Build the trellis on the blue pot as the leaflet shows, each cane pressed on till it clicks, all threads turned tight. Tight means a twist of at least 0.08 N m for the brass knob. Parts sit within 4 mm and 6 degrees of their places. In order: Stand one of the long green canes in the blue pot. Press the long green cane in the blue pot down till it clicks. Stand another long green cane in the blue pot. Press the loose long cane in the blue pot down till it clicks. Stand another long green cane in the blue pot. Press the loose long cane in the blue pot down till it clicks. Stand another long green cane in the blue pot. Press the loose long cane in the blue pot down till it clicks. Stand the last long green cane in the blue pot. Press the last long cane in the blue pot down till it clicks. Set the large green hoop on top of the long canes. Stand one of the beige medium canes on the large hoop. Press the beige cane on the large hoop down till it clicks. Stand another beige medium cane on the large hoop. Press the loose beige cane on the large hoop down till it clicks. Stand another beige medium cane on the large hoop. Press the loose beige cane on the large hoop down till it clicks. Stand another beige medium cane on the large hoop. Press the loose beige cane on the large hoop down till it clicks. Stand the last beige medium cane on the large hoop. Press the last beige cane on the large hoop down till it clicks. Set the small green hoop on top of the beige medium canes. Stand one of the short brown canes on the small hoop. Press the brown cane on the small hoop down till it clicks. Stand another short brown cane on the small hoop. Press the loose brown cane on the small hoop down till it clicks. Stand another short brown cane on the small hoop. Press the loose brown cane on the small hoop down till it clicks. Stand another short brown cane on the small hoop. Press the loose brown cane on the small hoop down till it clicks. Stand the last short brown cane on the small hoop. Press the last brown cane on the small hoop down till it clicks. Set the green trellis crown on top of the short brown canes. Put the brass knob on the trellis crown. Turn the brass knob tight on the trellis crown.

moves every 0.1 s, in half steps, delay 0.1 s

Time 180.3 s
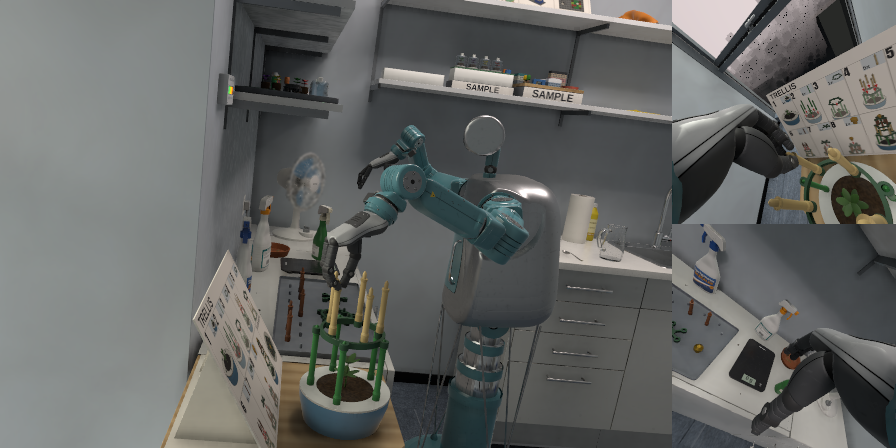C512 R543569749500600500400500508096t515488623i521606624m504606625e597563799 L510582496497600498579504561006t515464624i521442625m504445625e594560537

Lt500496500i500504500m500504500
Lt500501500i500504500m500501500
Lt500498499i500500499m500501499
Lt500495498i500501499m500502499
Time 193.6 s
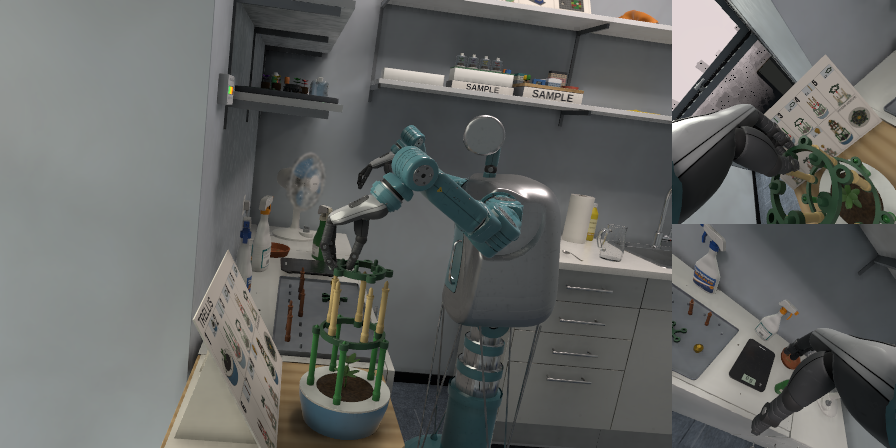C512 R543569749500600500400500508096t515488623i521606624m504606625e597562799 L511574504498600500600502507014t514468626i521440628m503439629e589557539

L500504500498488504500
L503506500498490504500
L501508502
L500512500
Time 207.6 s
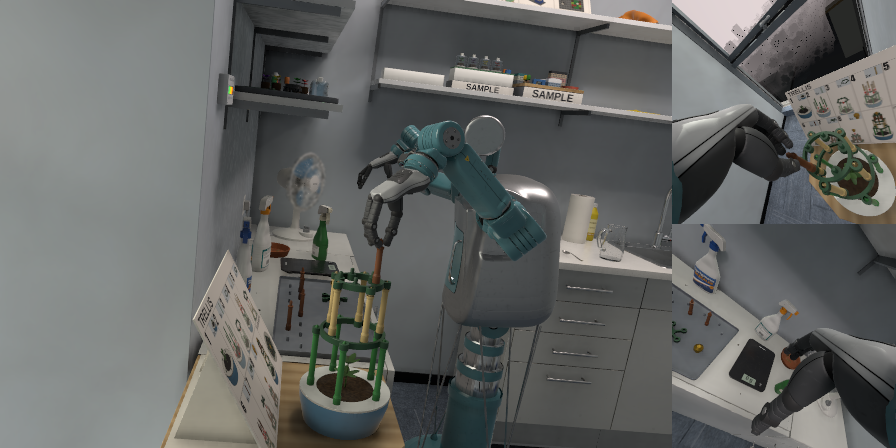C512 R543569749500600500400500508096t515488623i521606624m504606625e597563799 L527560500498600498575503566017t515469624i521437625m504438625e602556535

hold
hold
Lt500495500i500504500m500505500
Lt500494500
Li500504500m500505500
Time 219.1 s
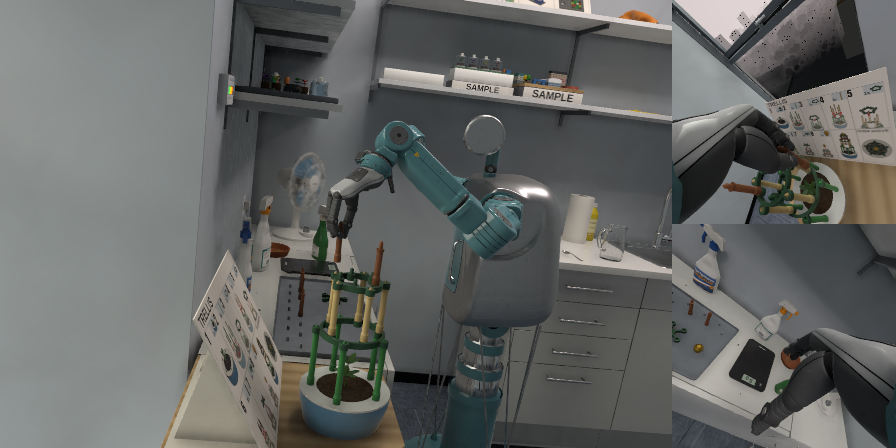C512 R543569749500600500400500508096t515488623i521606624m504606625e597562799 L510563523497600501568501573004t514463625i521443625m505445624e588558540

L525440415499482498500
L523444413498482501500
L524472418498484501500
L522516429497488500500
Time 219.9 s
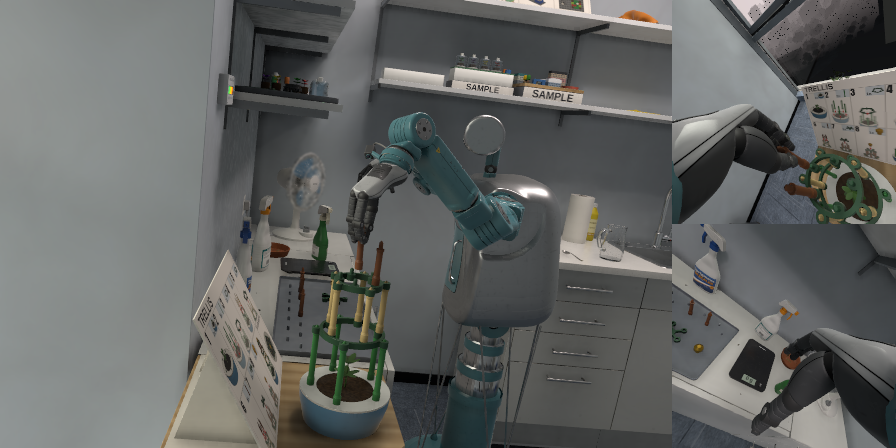C512 R543569749500600500400500508096t515488623i521606624m504606625e597562799 L518561496498600500554501584004t514463625i521443625m505445624e587555540

hold
L500500500
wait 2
L499506498499502506500
L500512497499502508500
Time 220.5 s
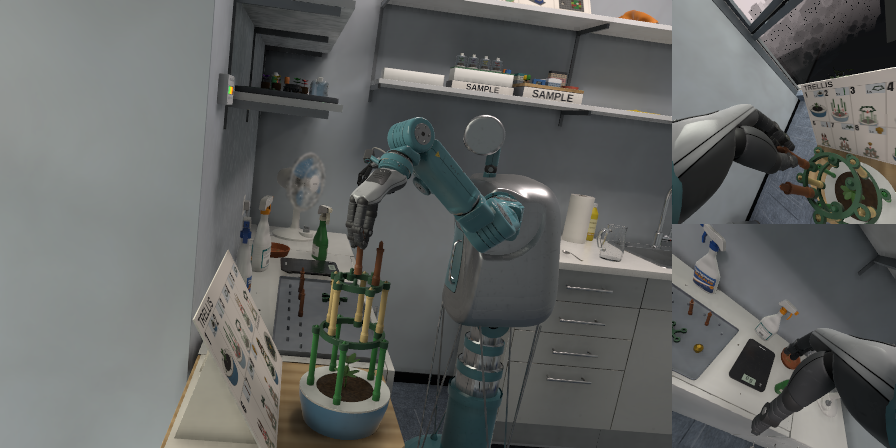C512 R543569749500600500400500508096t515488623i521606624m504606625e597562799 L518561496497600500554501584004t514463625i521443625m505445624e588555540

L500514497
L500516500
L498518501
L500516500
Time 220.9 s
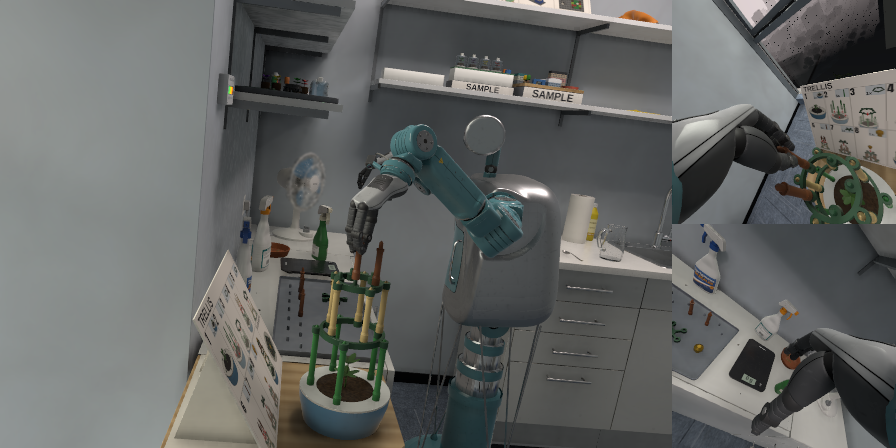C512 R543569749500600500400500508096t515488623i521606624m504606625e597562799 L518564496494600500555503584004t514463625i521443625m505445624e591557538

hold
hold
L500500500
hold
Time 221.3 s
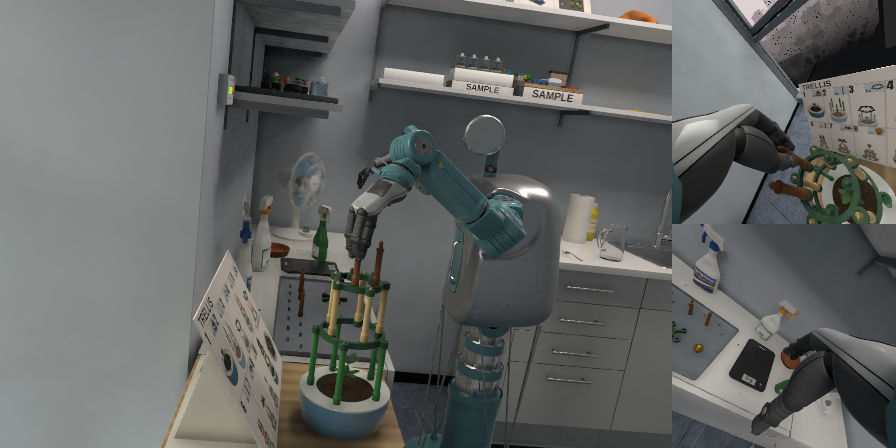C512 R543569749500600500400500508096t515488623i521606624m504606625e597562799 L518566496494600500555503584004t514463625i521443625m505445624e592557538

hold
Lt499498499i500501500m500503499
L500498500t500501500i500501500m500501500
Li500499500m500499500
L500496500t500501500i500498500m500498500
Lt500502500i500497500m500497500
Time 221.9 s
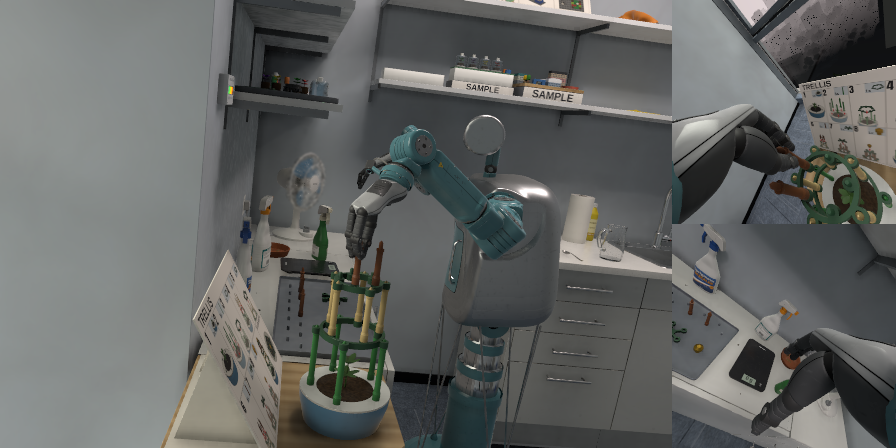C512 R543569749500600500400500508096t515488623i521606624m504606625e597562799 L518566496494600500555503584007t515465626i521443625m504444624e592557538

L500496500t500503500i500496500m500497500
L500496500t500506499i500494500m500493500
L500494500t500504499i500497500m500495501
L497488500496500495500t501502499m500498501
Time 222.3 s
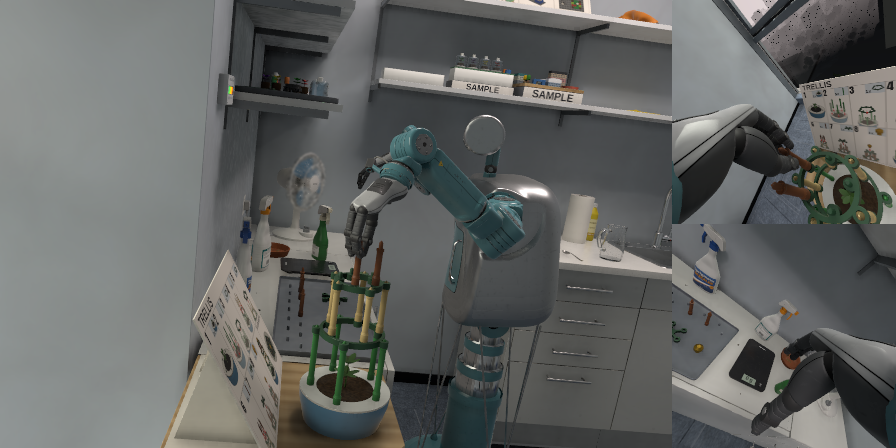C512 R543569749500600500400500508096t515488623i521606624m504606625e597562799 L518565496494600500555503584016t514469625i521437625m504438624e591557538

L497484500494500492500m500500501e485488506
L498484501
L502484499t500499500
L502490499
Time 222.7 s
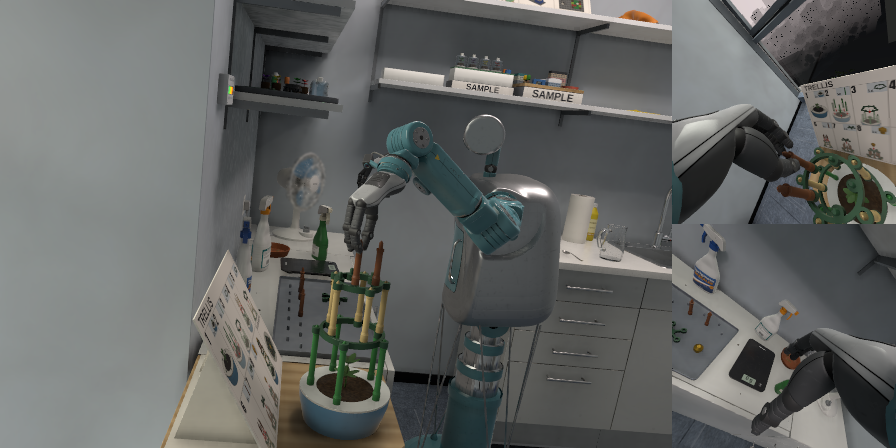C512 R543569749500600500400500508096t515488623i521606624m504606625e597562799 L517562496498600497555504584018t515470624i521437625m504437625e589555539

hold
hold
hold
Lt500495500i500505500m500505500
hold
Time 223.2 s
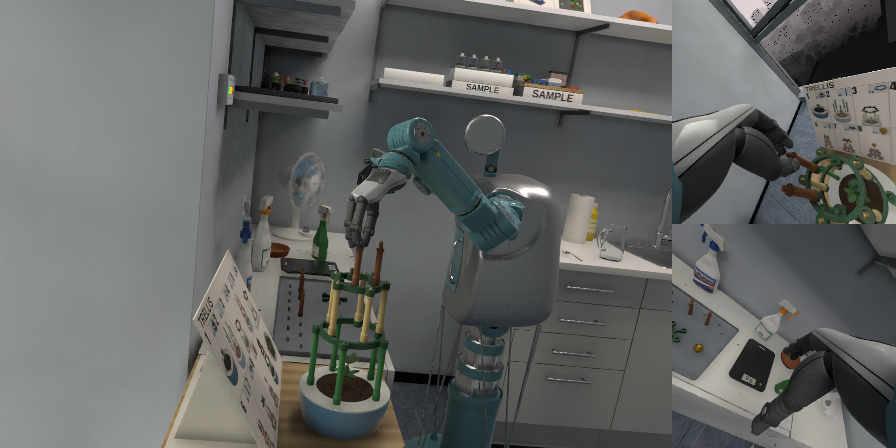C512 R543569749500600500400500508096t515488623i521606624m504606625e597562799 L518561496498600497555504584015t515468625i521438626m504438626e588555540

Lt500495500i500506500m500505500
Lt500495500i500506500m500505500
Lt500495500i500506500m500505500
Lt500495500i500506500m500506500
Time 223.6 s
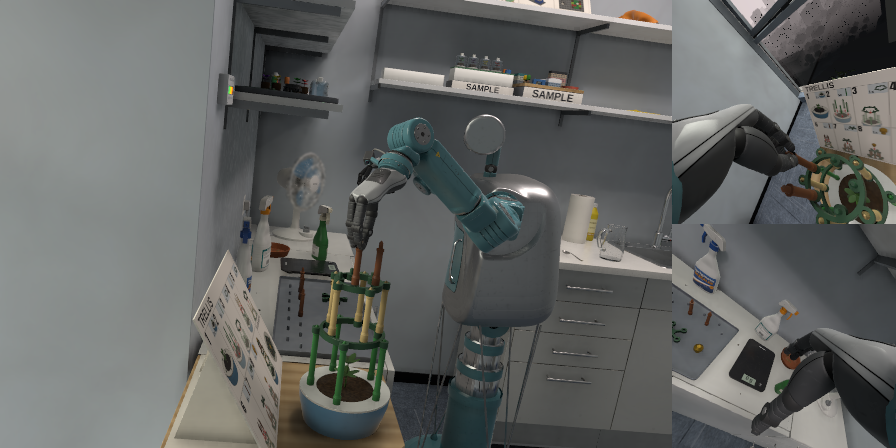C512 R543569749500600500400500508096t515488623i521606624m504606625e597562799 L518561496498600497555504584003t515463625i521444626m504444626e588555540

Lt500498499i500502499m500501499
L498504501t500496498i499503498m500501498
L497510500t500495498i499501498
L499514498
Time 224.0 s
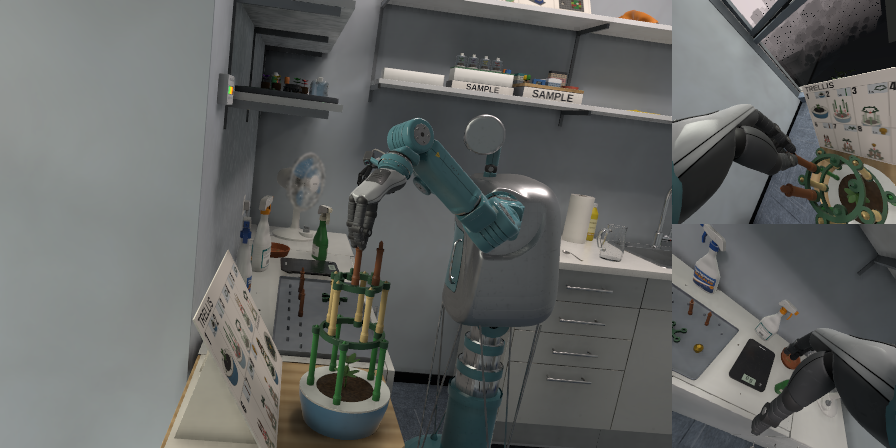C512 R543569749500600500400500508096t515488623i521606624m504606625e597562799 L517562496497600497555504584001t515462624i521447625m504445625e588555540

L500520497t500496499
L500524497
L499528496500500497500
L498532494
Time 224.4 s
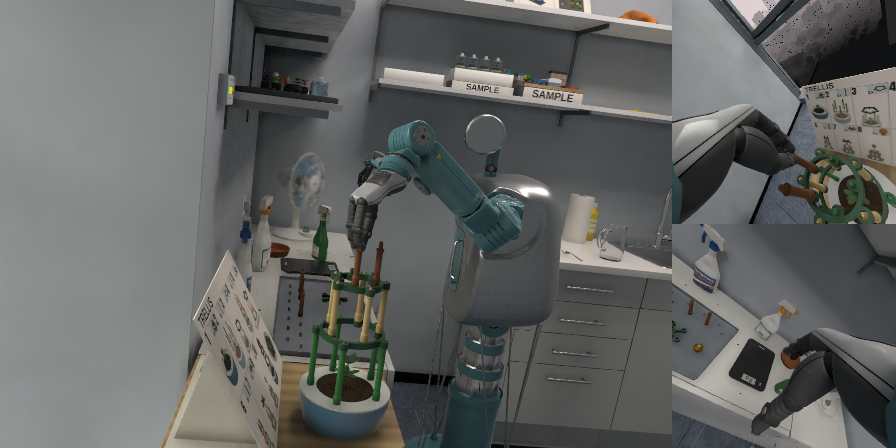C512 R544569749500600500400500508096t515488623i521606624m504606625e598562799 L518562496496600497555505584001t515461624i521446625m504444625e589555539

L497536492
L497536492
L498532494
L498522494
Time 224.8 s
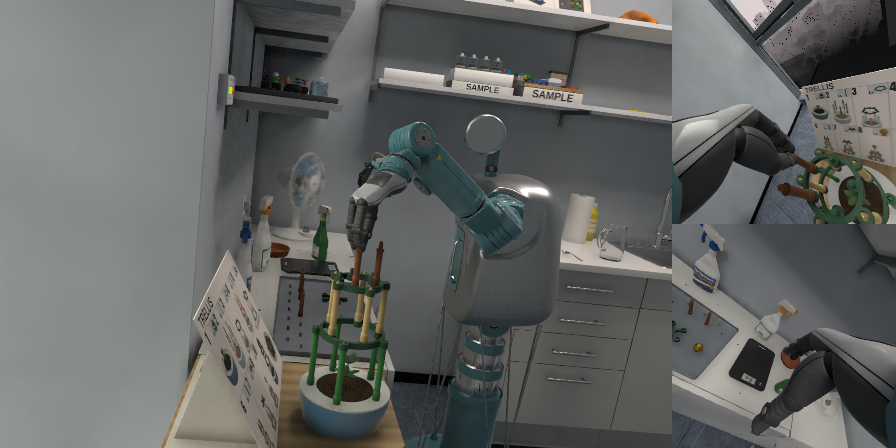C512 R544569749500600500400500508096t515488623i521606624m504606625e598562799 L518562496496600496555506583001t515461624i521446625m504444625e590556539

L499512496
L498504497
L499502498
hold
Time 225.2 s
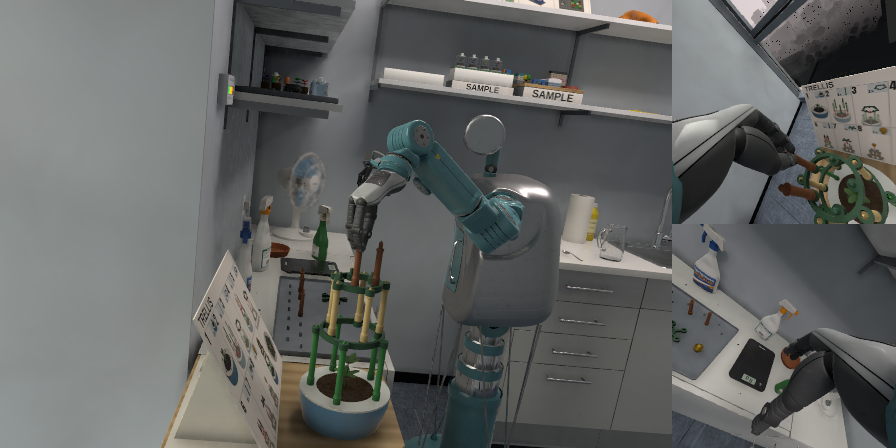C512 R543569749500600500400500508096t515488623i521606624m504606625e597562799 L518562496498600497555504584001t515461624i521446625m504444625e588555539

hold
L500502497t501497499
L500500497t500499500i500501500m500501500
Lt500501500i500499500m500499500
L500498500t500502500i500498500m500498500
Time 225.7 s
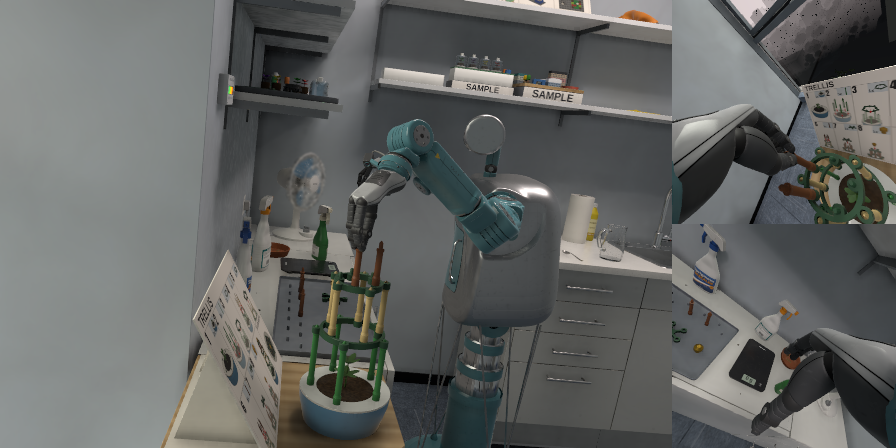C512 R543569749500600500400500508096t515488623i521606624m504606625e597562799 L518562496498600497555504584002t515462624i521446625m504444626e588555540

Lt500502500i500497500m500497500
L500498500t500503500i500497500m500497500
L500498500t500506500i500494500m500495500
L500496500t500507500i500493500m500494500
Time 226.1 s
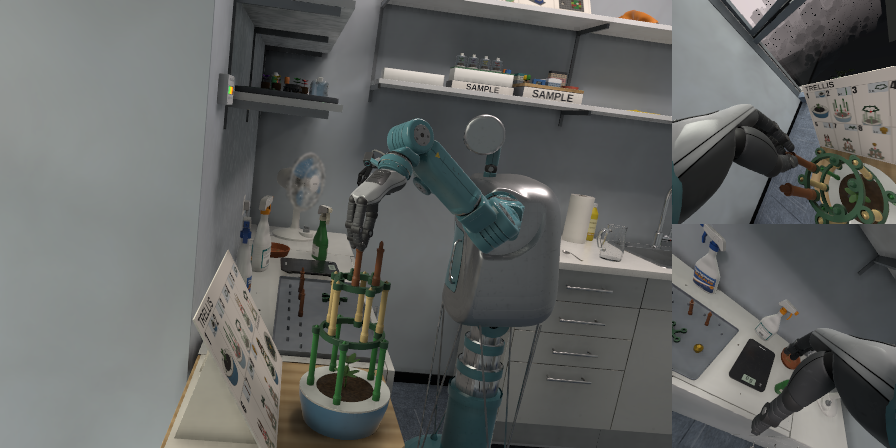C512 R543569749500600500400500508096t515488623i521606624m504606625e597562799 L518562496498600497555504584008t515465624i521443625m504441625e588555540

L498496501i500494500
L498490501
L498470504
L498452514500502500500
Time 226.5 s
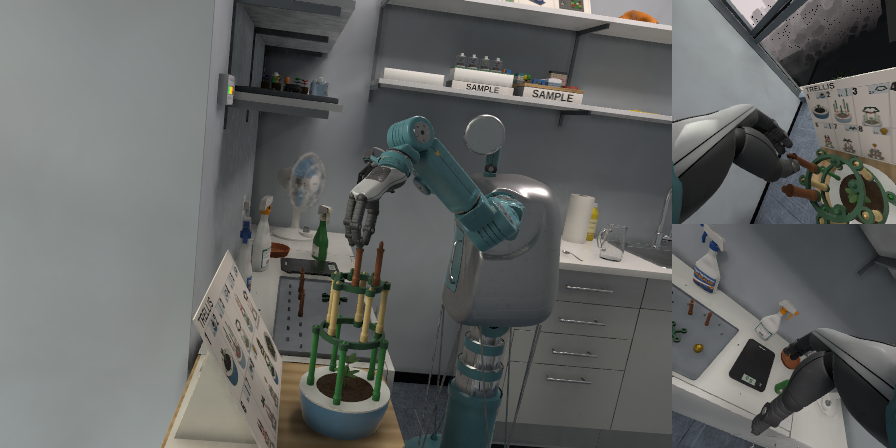C512 R543569749500600500400500508096t515488623i521606624m504606625e597562799 L518560496498600497555504584020t515471624i521436625m504435626e587554540

L491468546500506500500
L485498578500512500500
L481528593500516500500
L484546596500518500500
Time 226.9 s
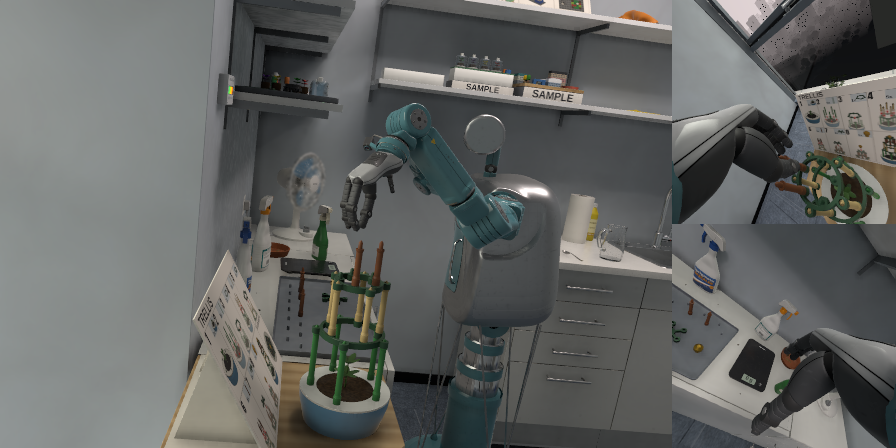C512 R543569749500600500400500508096t515488623i521606624m504606625e597562799 L515555507497600497560504580020t515471624i521436625m504435626e585553541

L482552597500520500500
L482554597502522499500
L482554597502522499500
L482554597503524500500
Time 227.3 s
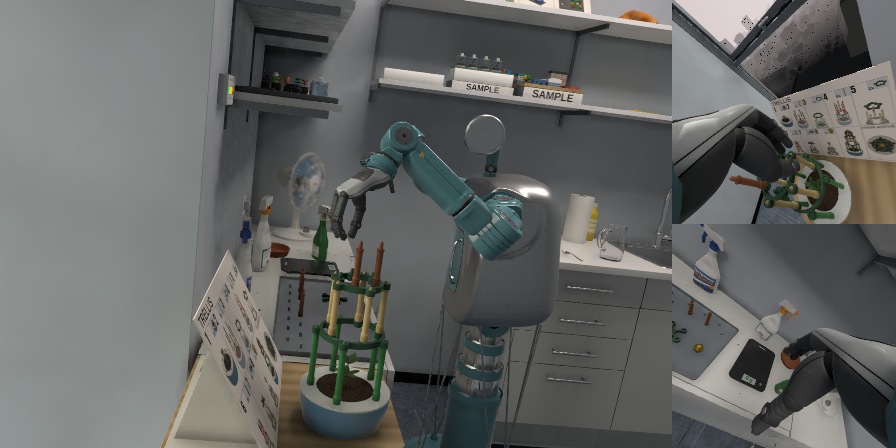C512 R543569749500600500400500508096t515488623i521606624m504606625e597562799 L511566528497600496571504571020t515471624i521436625m504435626e590558539

L482552597503526500500e509508496
L482552597502526499500e502506499
L481550596502528499500
L481550596502528499500
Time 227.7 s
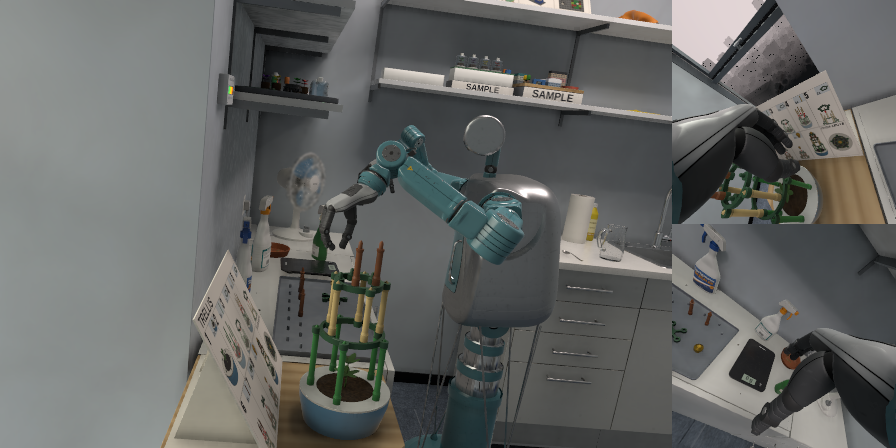C512 R543569749500600500400500508096t515488623i521606624m504606625e597562799 L507578551497600497584504554020t515471624i521436625m504435626e591561538

L482552597503528500500
L481552596501528502500
L481552596500528500500
L481552596500528500500
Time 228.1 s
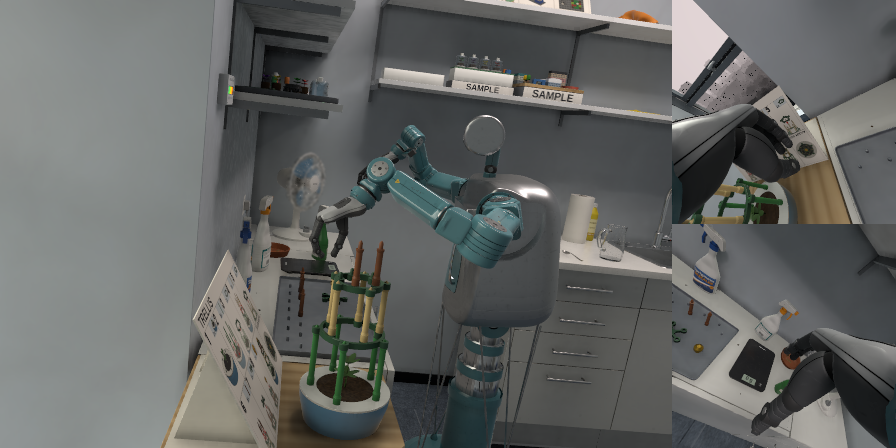C512 R543569749500600500400500508096t515488623i521606624m504606625e597562799 L503589571496600498593504536020t515471624i521436625m504435626e585565541

L481550596502528499500
L483552595502526499500
L483552595500526500500e460522527
L483550595501526502500
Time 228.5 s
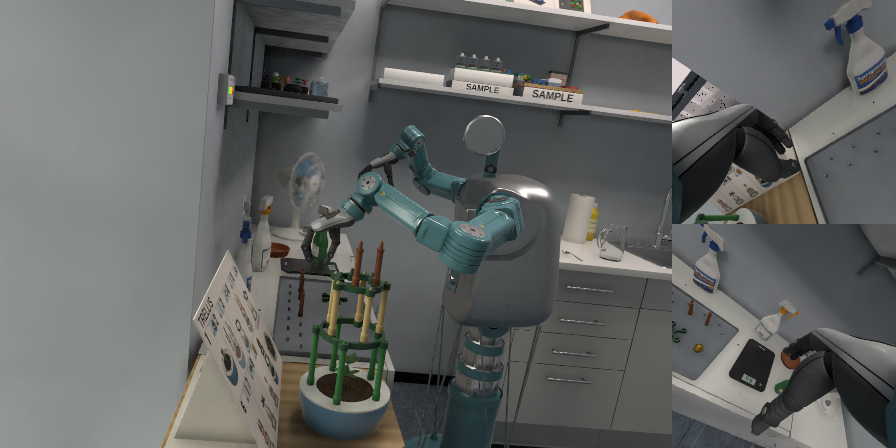C512 R543569749500600500400500508096t515488623i521606624m504606625e597562799 L499600592497600499599503517020t515471624i521436625m504435626e576570546

L481550596501524502500
L481552596500522500500
L481552596500522500500
L483550595501520502500
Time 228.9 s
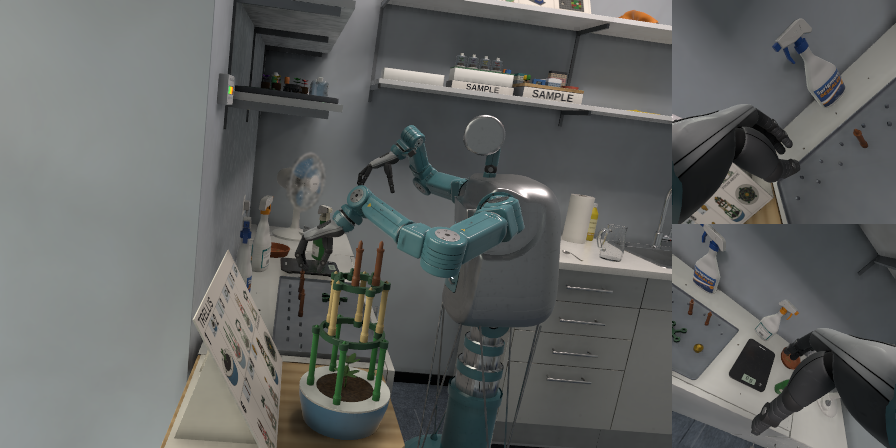C512 R543569749500600500400500508096t515488623i521606624m504606625e597562799 L495611612496600500600504499020t515471624i521436625m504435626e566577555

L483550592500518500500
L485546588500514500500e462524553
L488536571500510500500
L491526551501508502500
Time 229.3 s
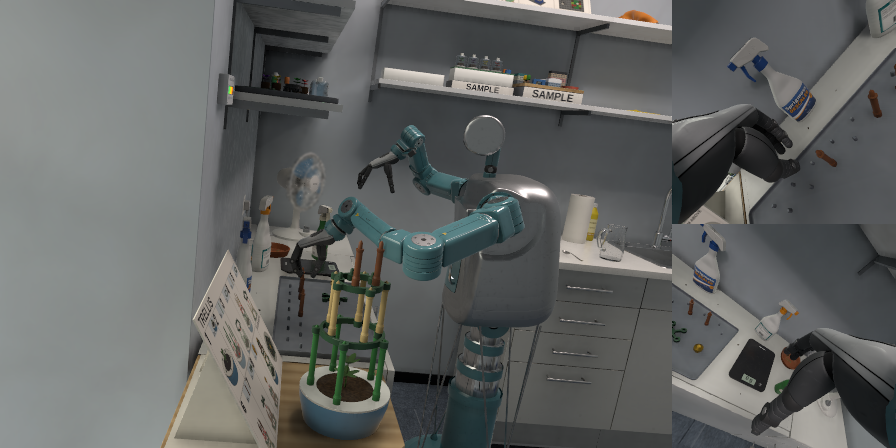C512 R543569749500600500400500508096t515488623i521606624m504606625e597562799 L492620629497600500599503489020t515471624i521436625m504435626e560582564

L495516526
L499506508
hold
hold
L500530500
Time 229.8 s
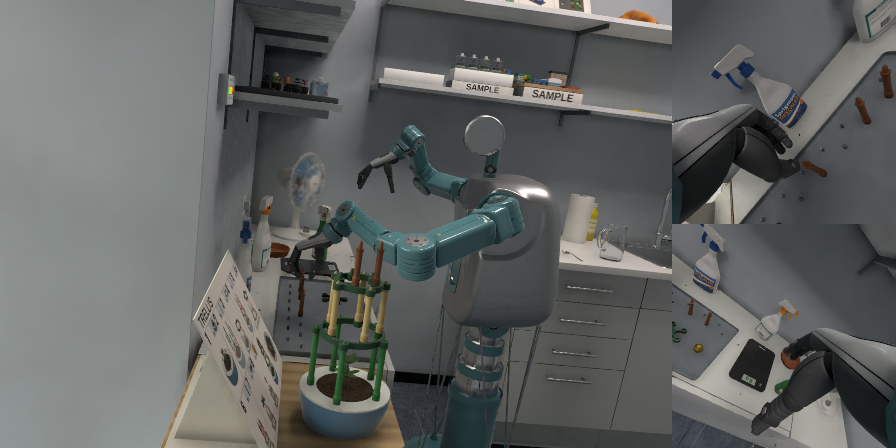C512 R543569749500600500400500508096t515488623i521606624m504606625e597562799 L491623634496600501599504487020t515471624i521436625m504435626e557584569

L500560500
L500572500
L500564500
L500546500
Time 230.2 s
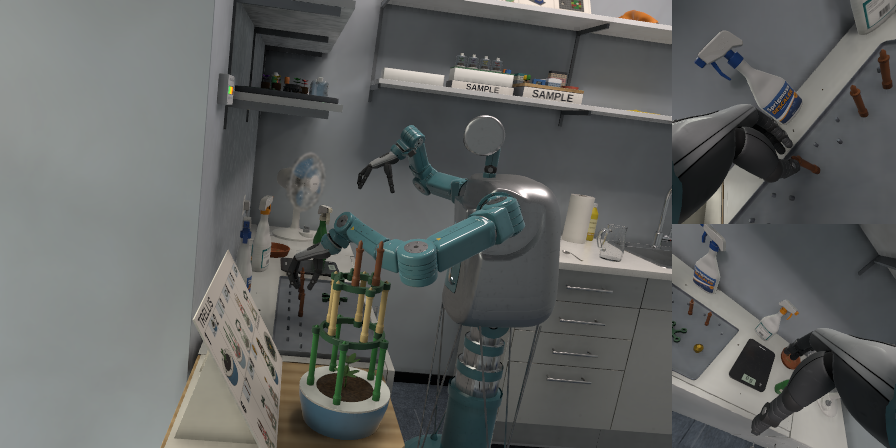C512 R543569749500600500400500508096t515488623i521606624m504606625e597563799 L491632634496600501599504487020t515471624i521436625m504435626e559588570

L500528500500498500500
hold
hold
L500500500
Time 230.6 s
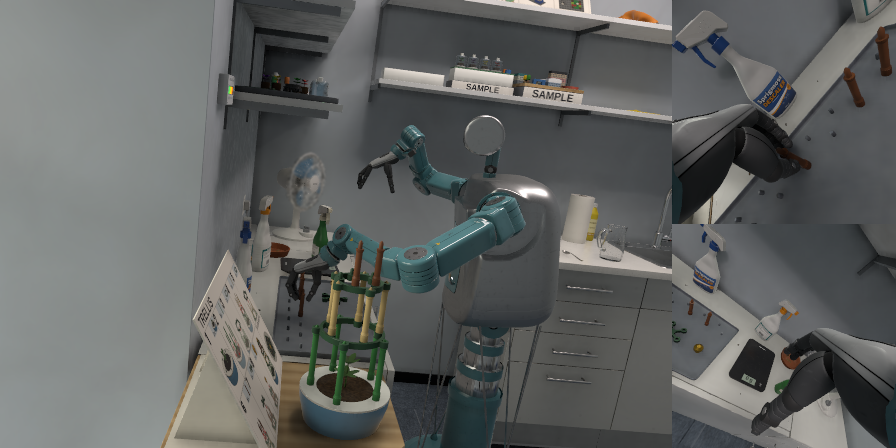C512 R543569749500600500400500508096t515488623i521606624m504606625e597562799 L491639634496600501599504488020t515471624i521436625m504435626e560592570

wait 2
Lt500497501i501503500m500504499
hold
Lt500496500i501503500m500504499
Lt501494499i500503500m500504499
Lt501493499i500503500m500504499
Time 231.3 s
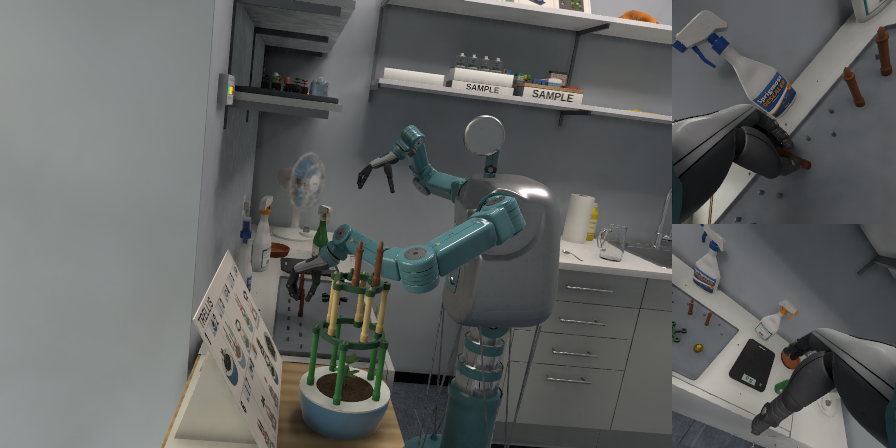C512 R543569749500600500400500508096t515488623i521606624m504606625e597563799 L491639634496600501599504488013t515467625i522439625m504439625e560592570

Lt501494499i500503500m500504499
Li500503500m500504499
Lt500495499i499504499m500504499
Lt500494499i499504499
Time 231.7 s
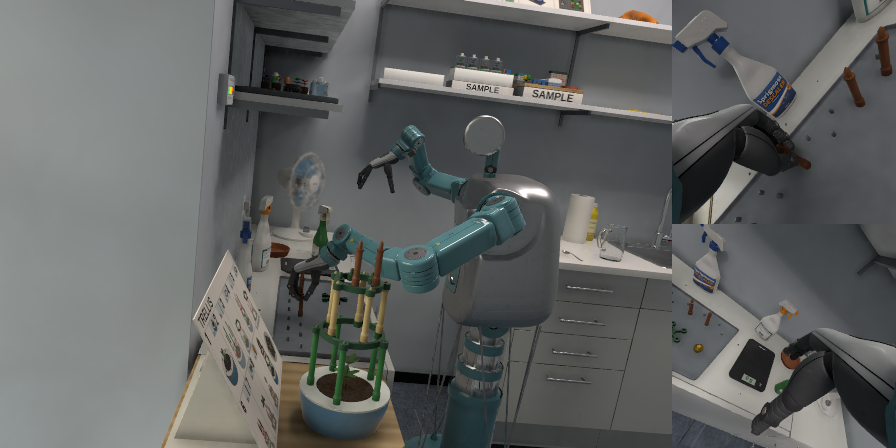C512 R543569749500600500400500508096t515488623i521606624m504606625e597563799 L491639634496600501599504488006t516463624i522441625m504443624e560592570

Lt499494499i499505499m501504500
Lt499493499m501504499
Lt499492498m501505499
Lm500506497
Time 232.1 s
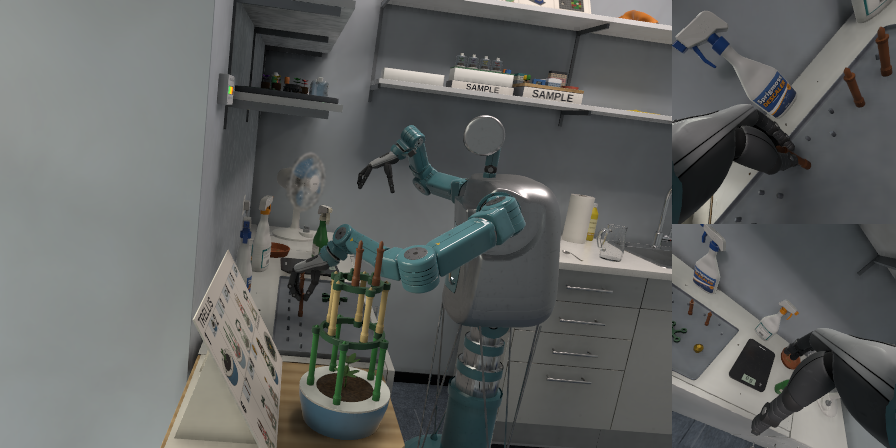C512 R543569749500600500400500508096t515488623i521606624m504606625e597562799 L491639634496600501599504488004t515463625i521443625m504445625e560592570

L500486500
L500460500e492476493
L504440482500498500500
L515434452500496500500
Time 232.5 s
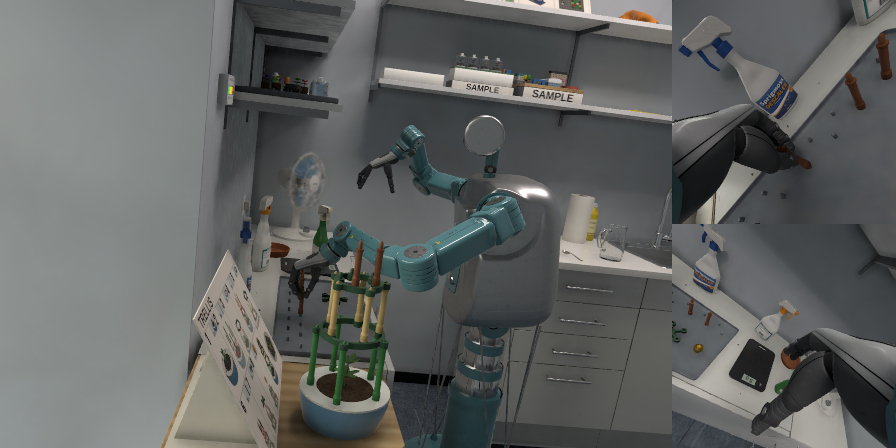C512 R543569749500600500400500508096t515488623i521606624m504606625e597562799 L491634634496600501599504488003t515463625i521443625m504445624e559588568

L521436427502492499500
L525440415500490497500
L525444412499488498500
L525444412500486500500
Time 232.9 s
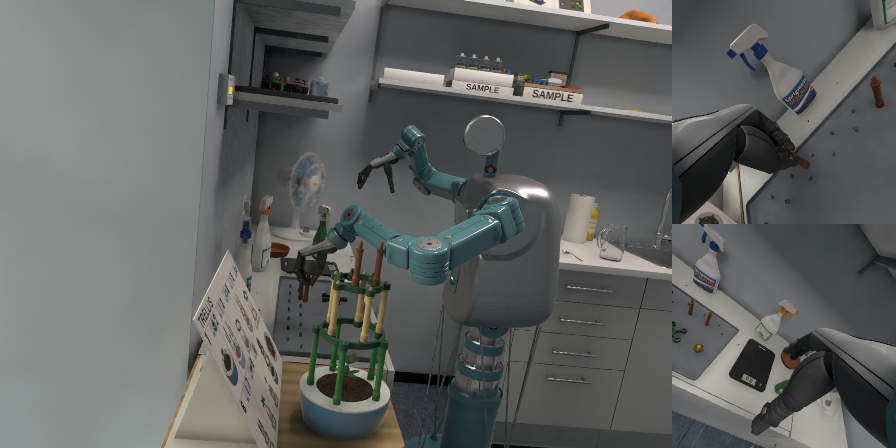C512 R543569749500600500400500508096t515488623i521606624m504606625e597563799 L496621618497600501600503494003t515463625i521443625m504446624e567580556

L525444412500486500500
L525444409500486497500
L525446409500484497500
L527446411500484500500
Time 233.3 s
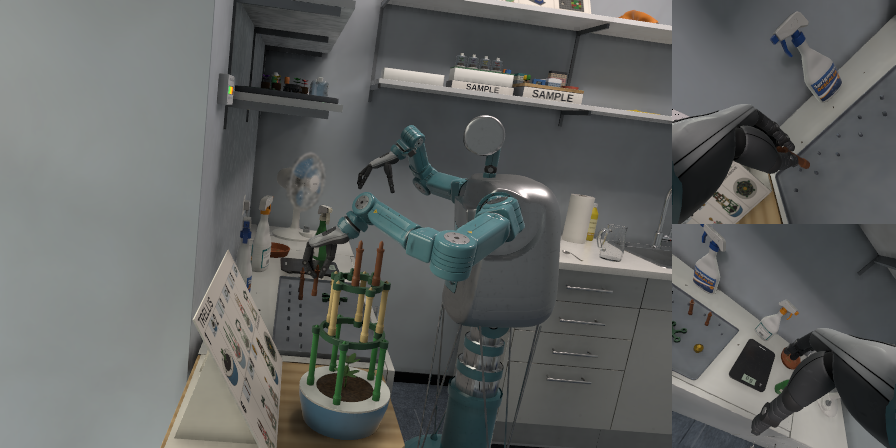C512 R543569749500600500400500508096t515488623i521606624m504606625e597563799 L501609599497600501600503504003t515463625i521443625m504446624e578573546

L527444411500482500500
L524444411500482497500
L524446411500482497500
L525446412500482500500
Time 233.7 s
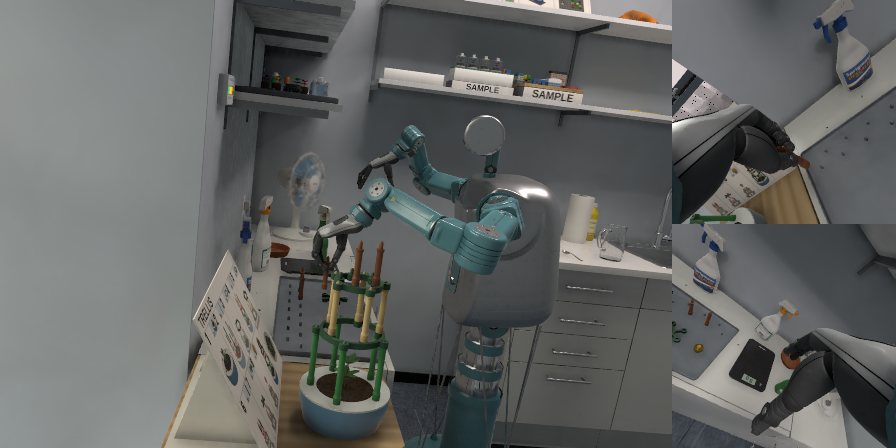C512 R543569749500600500400500508096t515488623i521606624m504606625e597563799 L507597580497600501598502517003t515463625i521443625m504446624e590565539

L527444411500482500500
L525444409500482500500
L525444409500482500500
L524446411499482498500
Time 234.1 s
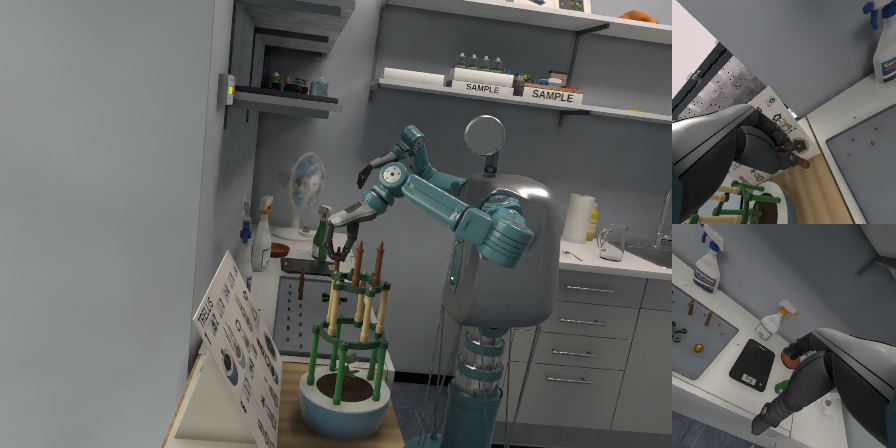C512 R543569749500600500400500508096t515488623i521606624m504606625e597563799 L512585561497600501595503530003t515463625i521443625m504446624e600560536

L525446412500484497500
L527446411502484499500
L527444411500484500500
L527444411500484500500
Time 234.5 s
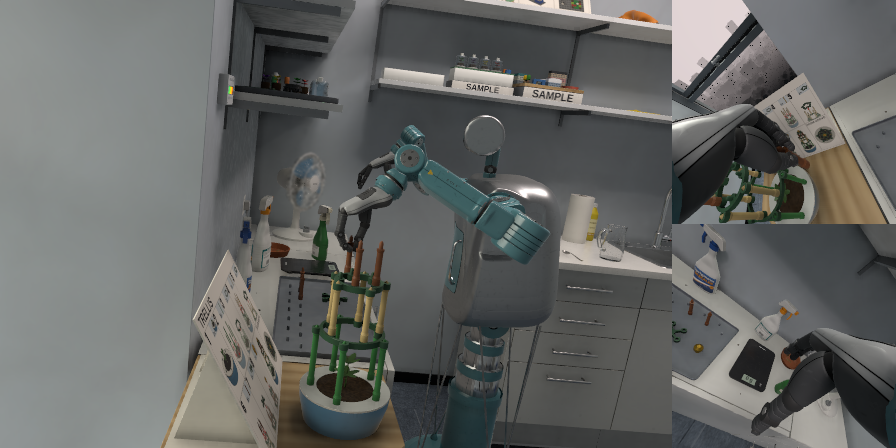C512 R543569749500600500400500508096t515488623i521606624m504606625e597563799 L517575545498600502592501540003t515463625i521443625m504446624e604558535

L524446411499486498500
L524444411499488498500
L525450412499490498500
L525456415500490500500
